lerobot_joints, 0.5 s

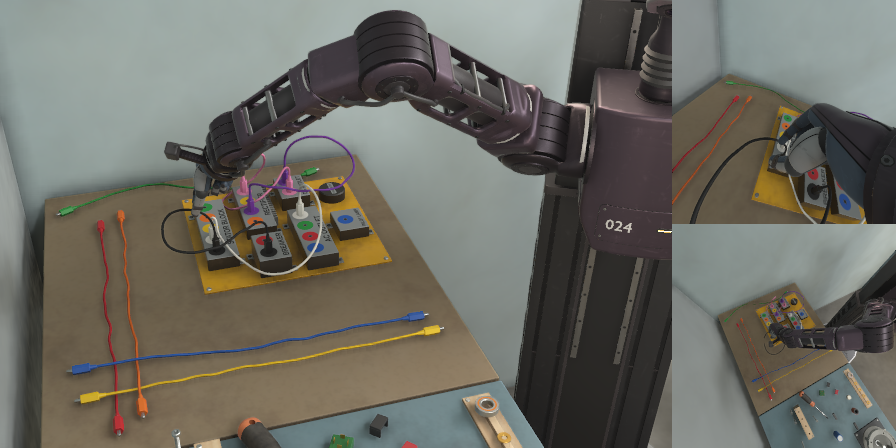R joints 136 29 109 96 -14 26 -67, 162 -658 147, 10 -33 -94, -94 -34 2, 9, tips 12 24 105, 13 55 105, 5 37 62, -8 34 56, -18 33 50. Torso joints 571. Base. Camera 1180 -175 829, -81 -21 -55, -24 97 -1
{"j1.pos": 135.9, "j2.pos": 29.3, "j3.pos": 108.6, "j4.pos": 96.2, "j5.pos": -13.9, "j6.pos": 26.3, "j7.pos": -67.2, "grip.pos": 11, "thumb_x.pos": 12.5, "thumb_y.pos": 23.8, "thumb_z.pos": 104.5, "index_x.pos": 12.9, "index_y.pos": 54.7, "index_z.pos": 105.2, "middle_x.pos": 4.9, "middle_y.pos": 36.6, "middle_z.pos": 62.0, "ring_x.pos": -8.3, "ring_y.pos": 34.1, "ring_z.pos": 55.5, "little_x.pos": -18.0, "little_y.pos": 33.2, "little_z.pos": 49.9, "t1.pos": 570.9, "forward.pos": 0.0, "left.pos": 0.0, "turn_left.pos": 0.0}

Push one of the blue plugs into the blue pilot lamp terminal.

{"j1.pos": 146.8, "j2.pos": 31.0, "j3.pos": 109.7, "j4.pos": 92.0, "j5.pos": -23.7, "j6.pos": 28.9, "j7.pos": -85.3, "grip.pos": 12, "thumb_x.pos": 12.4, "thumb_y.pos": 23.9, "thumb_z.pos": 104.5, "index_x.pos": 12.7, "index_y.pos": 55.0, "index_z.pos": 105.7, "middle_x.pos": 4.7, "middle_y.pos": 36.5, "middle_z.pos": 61.9, "ring_x.pos": -8.3, "ring_y.pos": 34.1, "ring_z.pos": 55.6, "little_x.pos": -17.9, "little_y.pos": 33.2, "little_z.pos": 50.0, "t1.pos": 570.9, "forward.pos": -0.1, "left.pos": -0.1, "turn_left.pos": 0.0}
